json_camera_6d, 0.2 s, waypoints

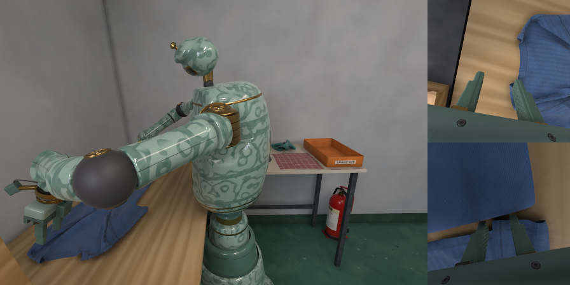R -401 161 1291, 4 92 39, 100 -3 -5, 32. L -460 251 567, -30 91 30, 3 -30 95, 44. Base. Camera 1357, -4 -95 -31
{"right": {"position": [-0.401, 0.161, 1.291], "rotation": [0.032, -0.395, 0.918, 0.999, -0.028, -0.046], "gripper": 0.032}, "left": {"position": [-0.460, 0.251, 0.567], "rotation": [-0.953, -0.297, -0.063, 0.031, -0.302, 0.953], "gripper": 0.044}, "base": [0.000, 0.000, 0.000]}

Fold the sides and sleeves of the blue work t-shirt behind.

{"right": {"position": [-0.401, 0.166, 1.294], "rotation": [0.033, -0.395, 0.918, 0.999, -0.027, -0.047], "gripper": 0.032}, "left": {"position": [-0.460, 0.251, 0.567], "rotation": [-0.953, -0.297, -0.063, 0.031, -0.302, 0.953], "gripper": 0.044}, "base": [0.000, 0.000, 0.000]}
